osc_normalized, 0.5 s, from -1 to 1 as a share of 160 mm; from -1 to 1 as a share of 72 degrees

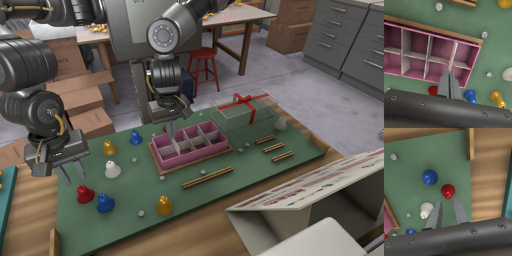R 559 -356 104, 0 0 -100, 12 -99 0, 24. L 485 -84 88, 0 0 -100, 3 -100 0, 1. Base. Camera 963 -211 540, -70 29 -66, 38 93 0

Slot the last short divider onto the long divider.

[0.000, 0.000, 0.000, 0.000, 0.000, 0.000, 0.56, -0.003, 0.000, -0.009, 0.000, 0.000, 0.000, 1.00, 0.000, 0.000, 0.000]
